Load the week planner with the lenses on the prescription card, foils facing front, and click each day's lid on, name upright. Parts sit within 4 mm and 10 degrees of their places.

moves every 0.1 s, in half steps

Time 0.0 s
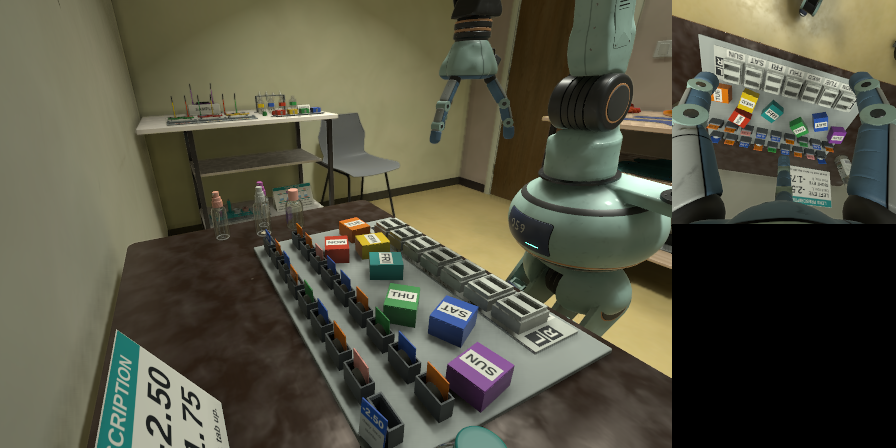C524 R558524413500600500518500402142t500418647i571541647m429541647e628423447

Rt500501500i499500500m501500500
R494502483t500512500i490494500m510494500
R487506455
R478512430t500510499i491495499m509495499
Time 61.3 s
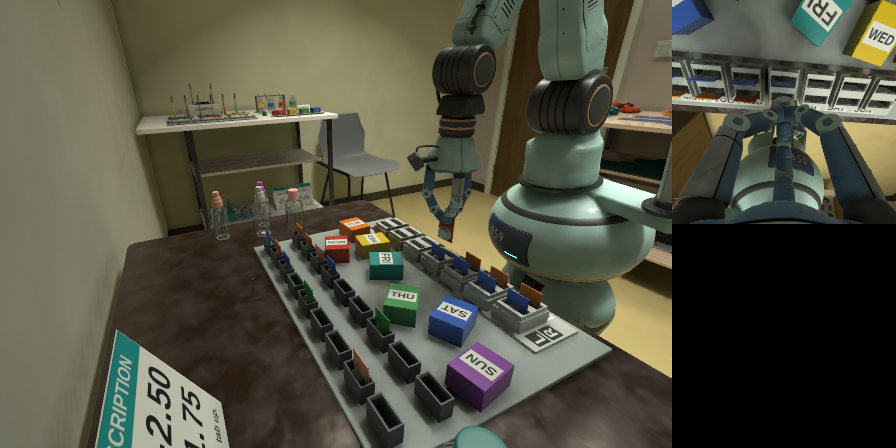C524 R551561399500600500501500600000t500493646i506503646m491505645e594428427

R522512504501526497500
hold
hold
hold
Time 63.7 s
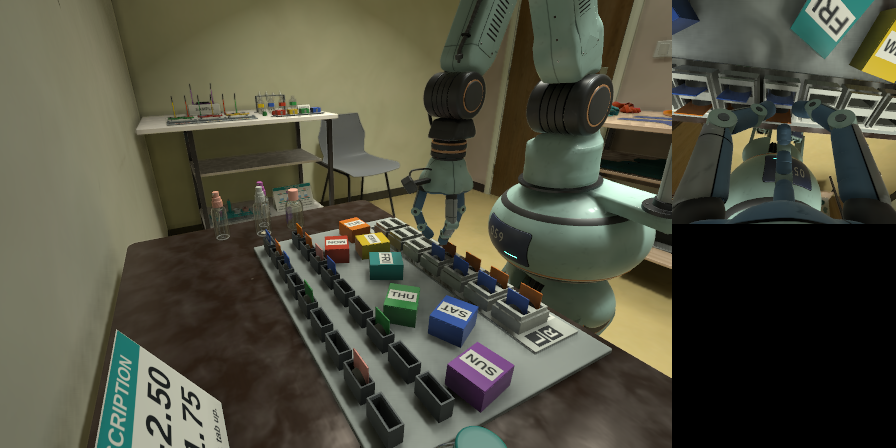C524 R549570399501600500497500600023t500481646i516509647m483510647e585432422

R421496486500418500500
R415500487500410500500
R415500487500408500500
R417500486498408501500
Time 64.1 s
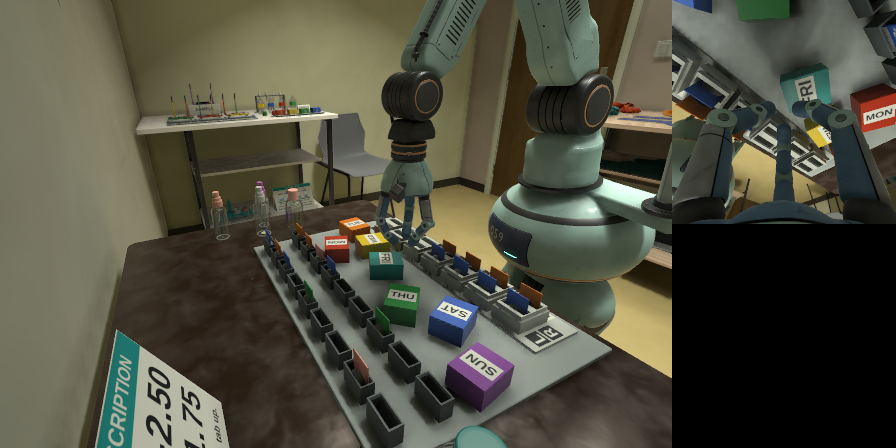C524 R528570395501600500430501572023t500481647i517509647m483510647e576437419

R416500484499408503500
R416500484499408503500
R415500487500406500500
R415500487500406500500
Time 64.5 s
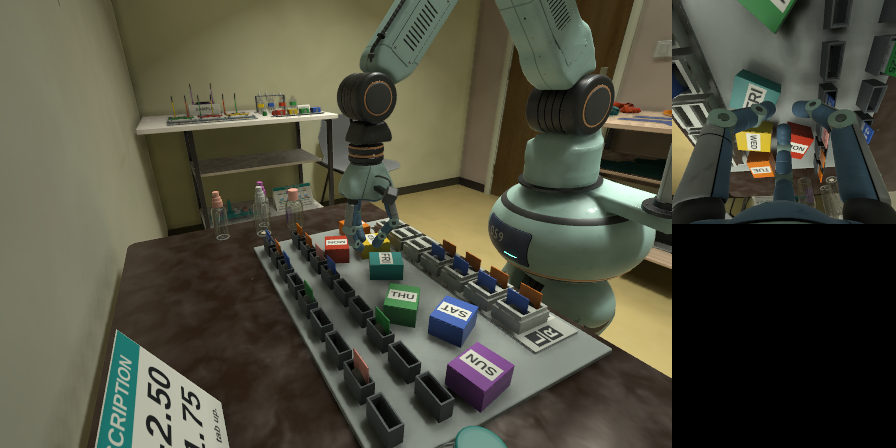C524 R510570392501600500400501510023t500481647i517509647m483510647e566444417

R419502485499412503500
R428504487499424503500
R441508489501442502500
R466506495500468500500
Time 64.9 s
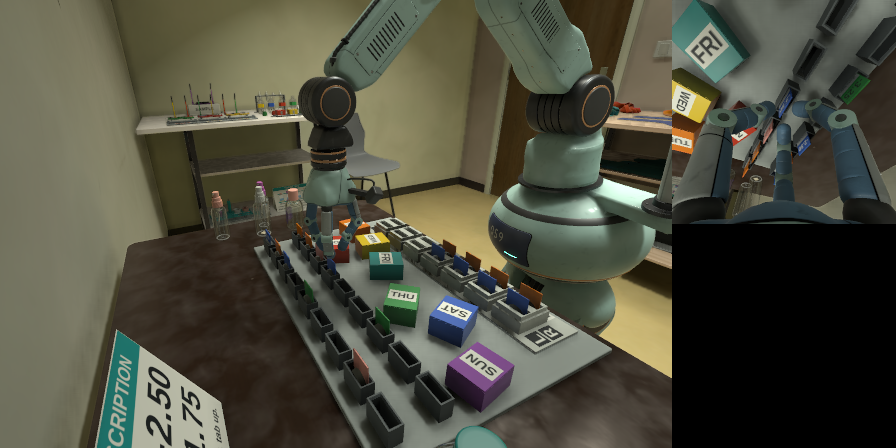C524 R496571389501600500407501462023t500481647i517509647m483510647e558453415

R490502498
hold
hold
hold
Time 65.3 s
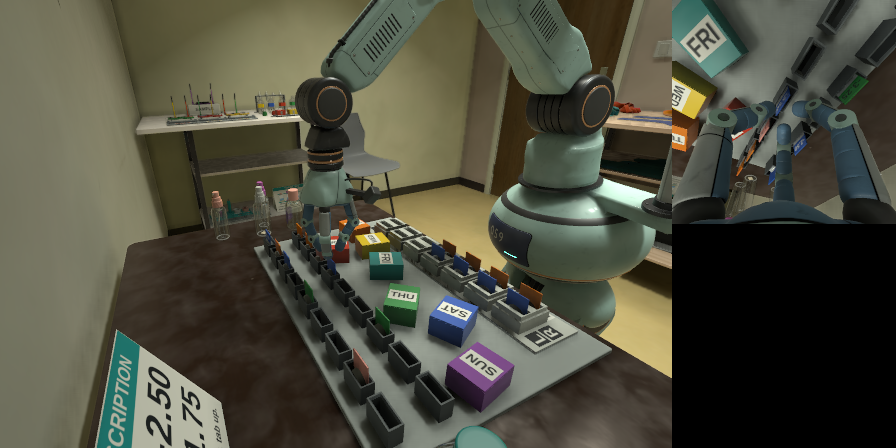C524 R495571389501600500409501458023t500481647i517510647m483510647e557454415

R500514500t500505500i495497500m504498500
R499528498
R499528498t500505500i495497500m504498500
R500520500t500505500i495497500m504497500
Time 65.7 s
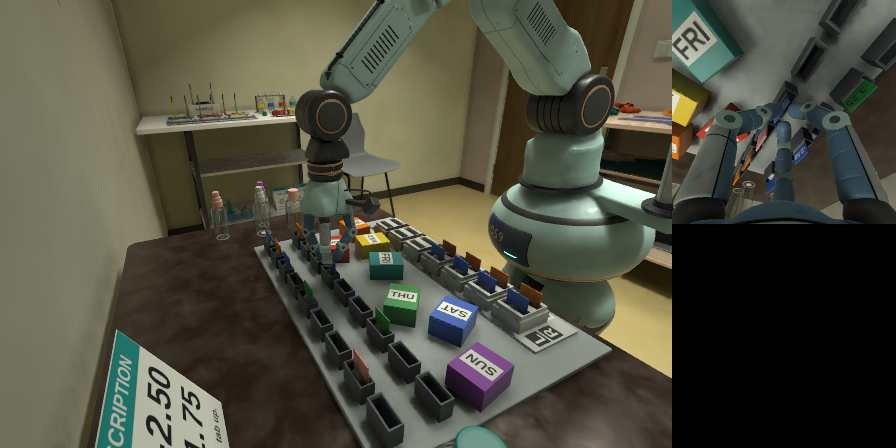C524 R495575389501600500409501459014t500485647i512507647m486508647e555456414

R501512502t500505500i495497500m504497500
Rt500505500i495497500m505497500
Rt500505500i494497499m505497500
Rt500499500i499499499m505497500
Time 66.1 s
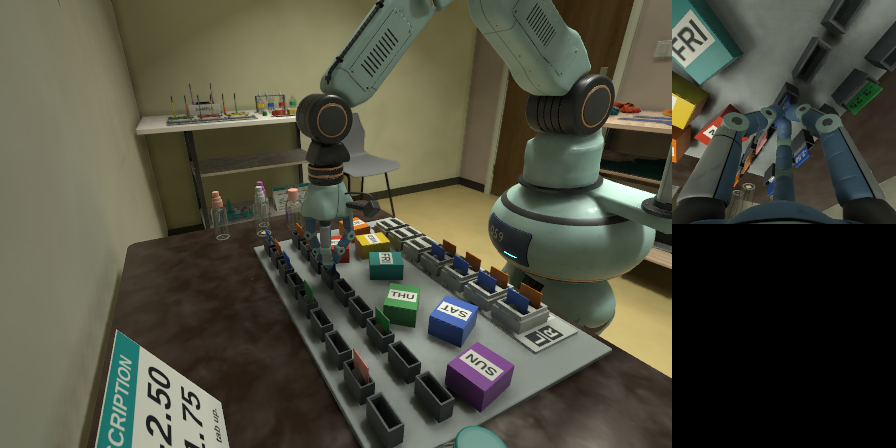C524 R495577389501600500409501459004t500490648i507505648m491506648e555457414

Rt500499499m506496499
Rt500506498i494496497m505497497
Rt500511495i489493494m507495494
Rt500514493i485491491m511493491
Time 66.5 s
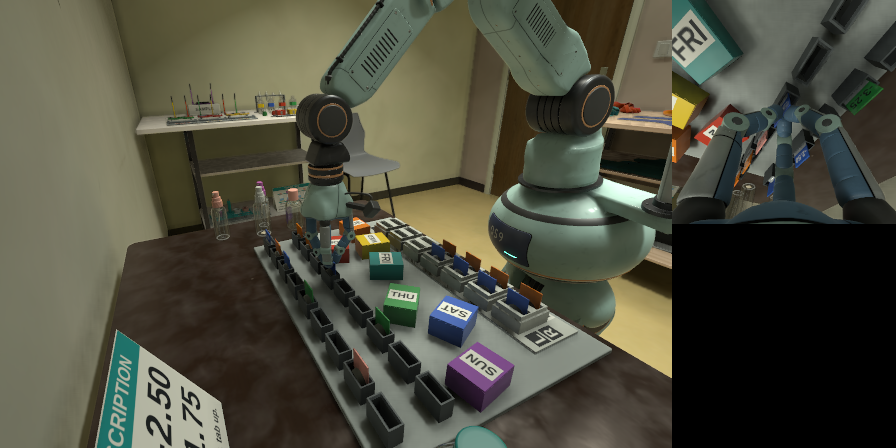C524 R495577389501600500409501459000t500491647i506504647m493504647e555457414

R500494500t500512494i487491492
R500462500
R505430502
R530424514
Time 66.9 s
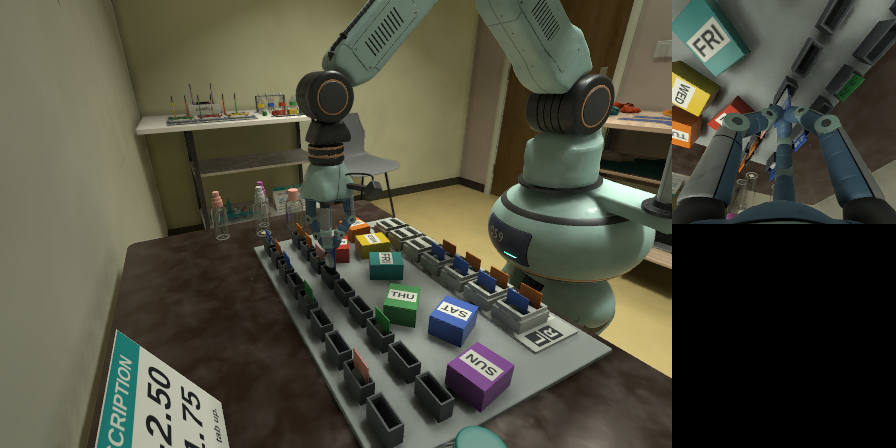C524 R496567390500600500409500459000t500491647i505504647m493504646e558452415

R558436527
R579462537
R592488541500500500500
R596500544
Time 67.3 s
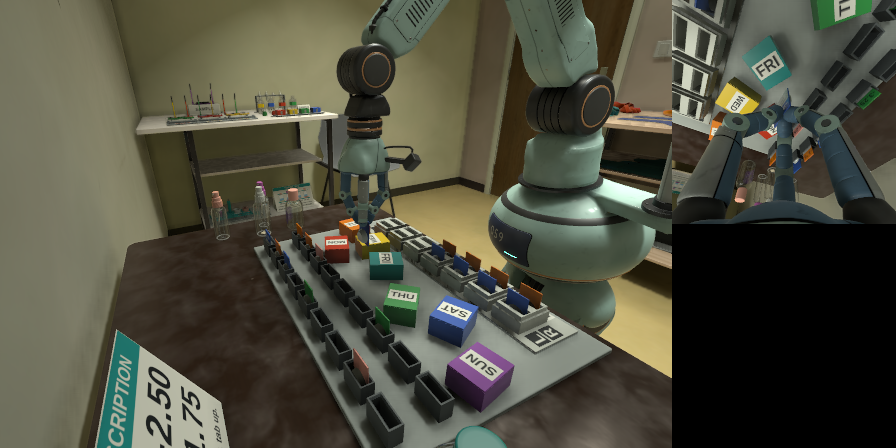C524 R514560398500600500409500459000t500491647i505504647m493504646e572439421

R596500544
R596500544
R594502545
R582510539
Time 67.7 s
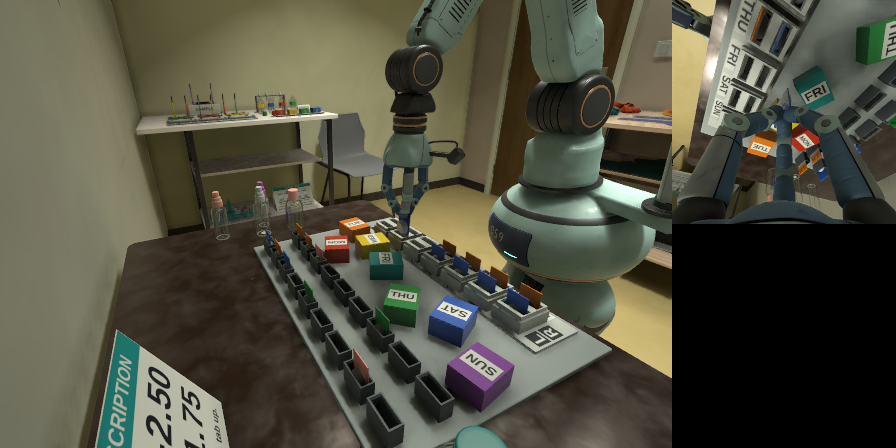C524 R532560407500600500409499459000t500491647i505504647m493504646e585431427

R566518529
R537512515
hold
hold
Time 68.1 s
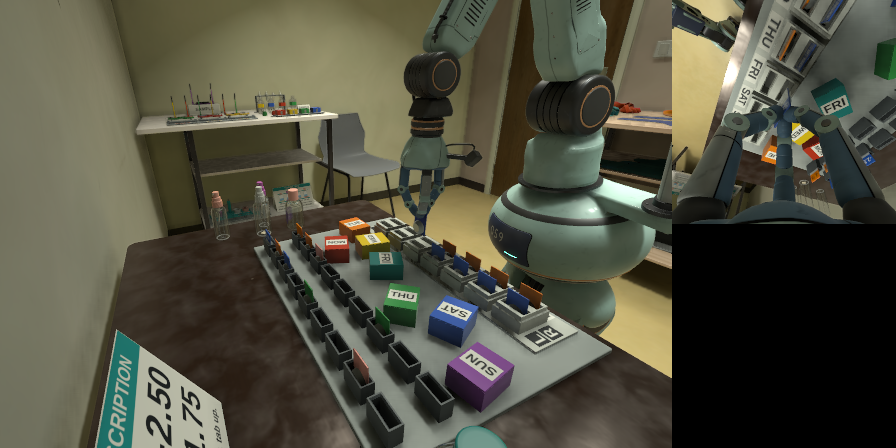C524 R541562411500600500409500459000t500491647i505504647m493504646e589429429

hold
R499518498500502500500
R500534496497502499500
R501536497
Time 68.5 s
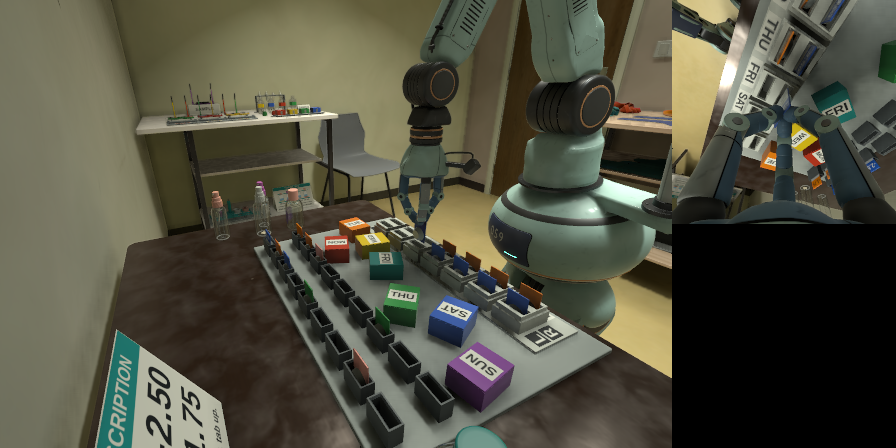C524 R541567410501600499409500459000t500491647i505504647m493504646e586431428

R500532500
R500536500
R501540502
R501526502
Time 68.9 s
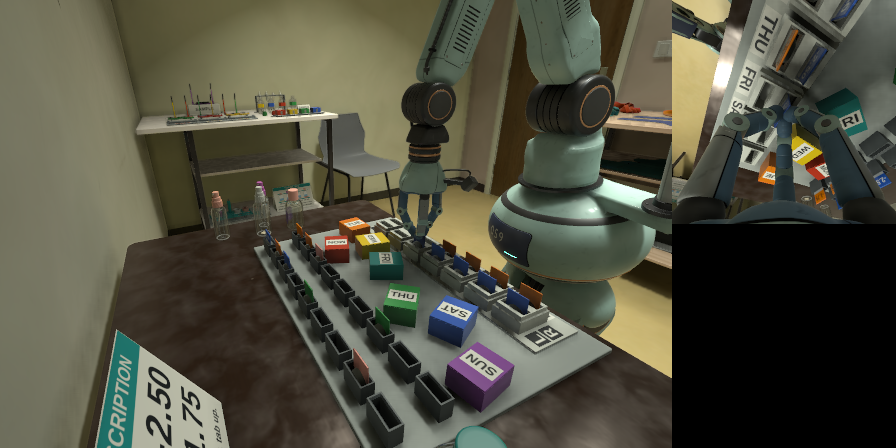C524 R541575411501600499409500459000t500491647i505504647m493504646e579434425

hold
hold
R500502500t500508496i490494494m509494495
R500502500t500503499i497498498m503498498
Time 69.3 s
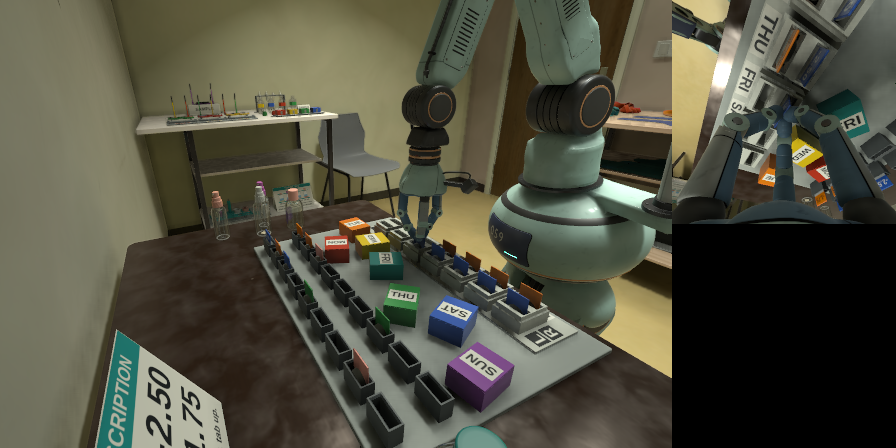C524 R542575411501600499409500459000t500491647i505505647m493505647e578435425

R500498500t500499500i501500500m499501500
R502494499t500497500i503501500m497501500
R502488499t500495500i504502500m496502500
R496482500t500489499i512506499m491504500
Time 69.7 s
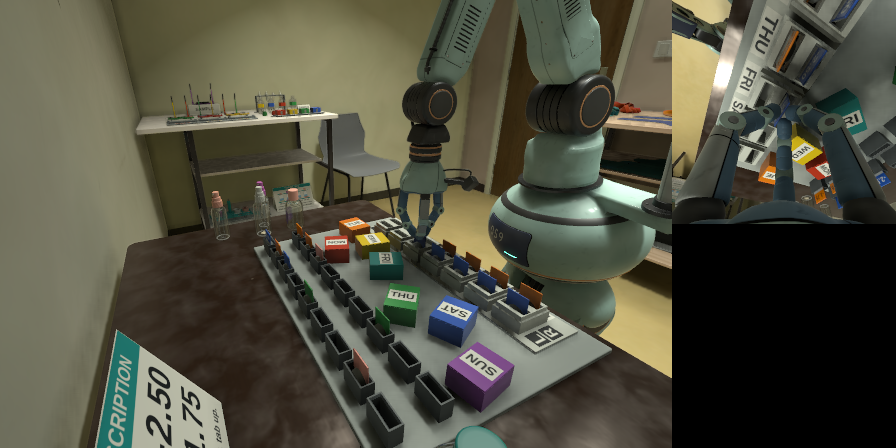C524 R542573410501600499409500459009t500486647i509506647m490506647e579434426

R470478504t500492499i510505500
R443478506i507503500
R420486509
R406496509
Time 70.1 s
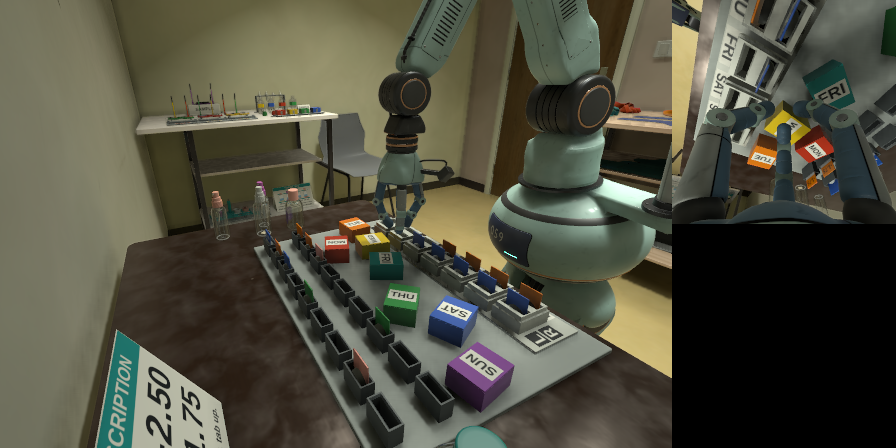C524 R528570412501600498409500459024t500480646i517510647m483510647e577435427

R400500510503500501500
R400500510
R401500512
R401500512501498502500
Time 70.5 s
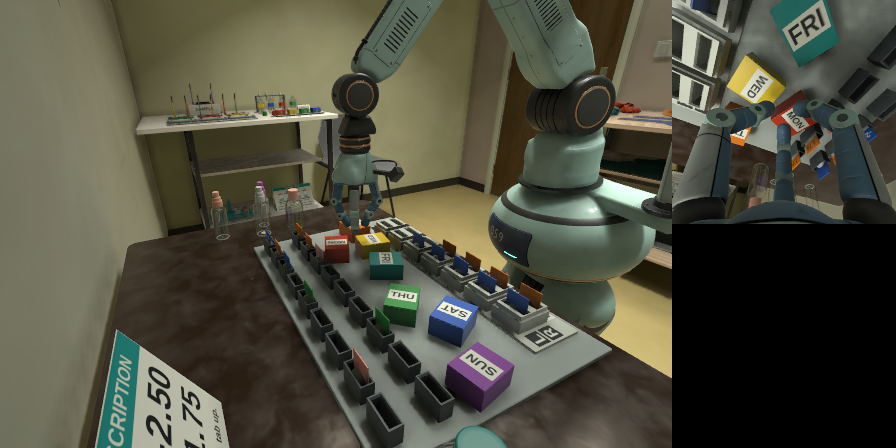C524 R509570414501600500409501459024t500480646i517510647m483510647e565443427

R400500510
R402502509
R412506508
R428508507
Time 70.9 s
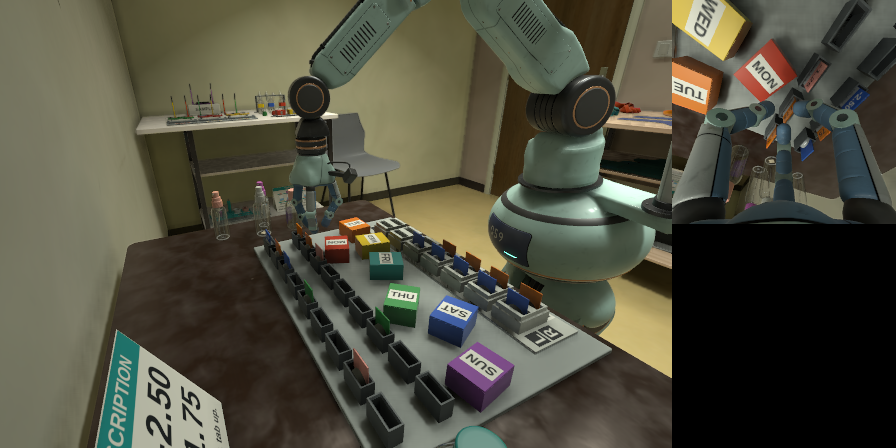C524 R485570416501600500409501459024t500480646i517510647m483510647e554453427

R460506505501500502500
R487502502
hold
hold
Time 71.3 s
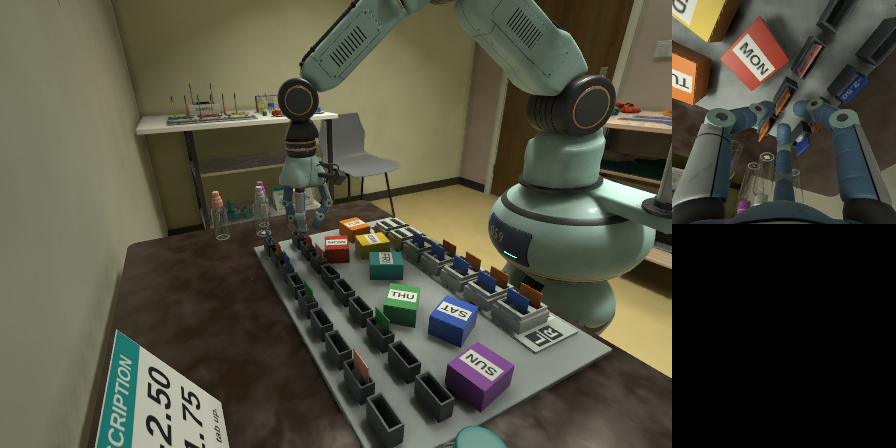C524 R482571416501600500409501458024t500480646i517510647m483510647e551457427

R500514500t500504500i496497500m505497500
R499528498
R499528498t500504501i495497500m505497500
R502520499t500504501i495497500m505497500
